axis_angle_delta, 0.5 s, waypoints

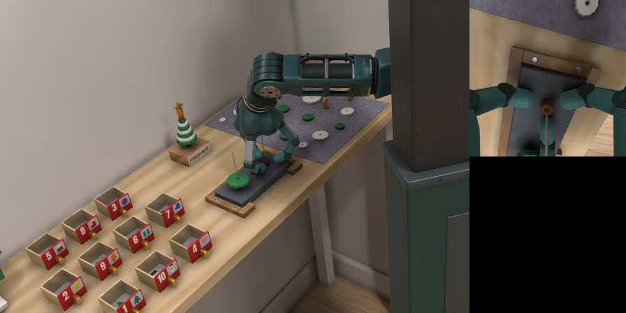R 200 278 873, 0 0 -100, -90 -43 0, 32, tips 0 -26 137, 21 12 136, -20 12 136. Base. Camera -827 353 1592, 83 -1 -55, -13 -98 -17

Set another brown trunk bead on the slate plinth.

gripper: 6.3; thumb: 0.0 -1.2 0.8; index: 1.4 0.8 1.0; middle: -1.5 0.8 1.0
base: 0.0 0.0 0.0
